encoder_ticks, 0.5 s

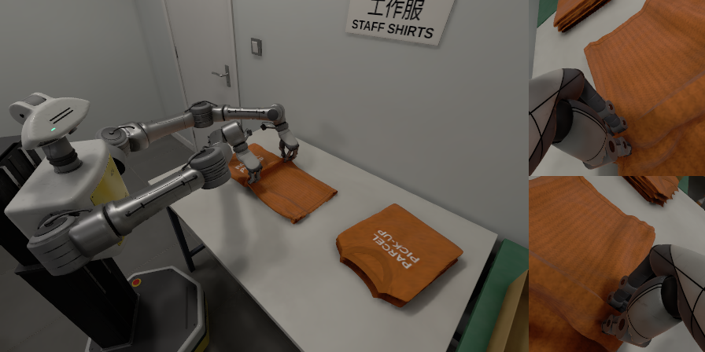R joints 104 -2 -90 69 86 -99 149, 606 204 59, -3 11 -99, 52 -85 -11, 3, tips 16 35 135, 25 55 136, 9 56 136, -11 52 132. L joints 74 52 -62 61 104 -68 -39, 792 316 57, -5 9 -99, -52 85 11, 1, tips 16 -38 135, 26 -54 136, 3 -55 135, -11 -51 132. Torso joints 595. Base. Camera 467 -680 792, 16 76 -63, 97 -22 -2
3226,2027,1030,2833,3024,923,3741,3,16,35,135,25,55,136,9,56,136,-11,52,132,2894,2634,1337,2741,3229,1280,1609,1,16,-38,135,26,-54,136,3,-55,135,-11,-51,132,595,0,0,2048

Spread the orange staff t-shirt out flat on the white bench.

3246,2049,1089,2844,3052,918,3729,0,22,81,113,18,30,123,5,42,128,-11,46,129,2942,2640,1322,2729,3214,1197,1631,0,22,-81,113,18,-30,124,5,-43,129,-11,-52,132,595,0,0,2048
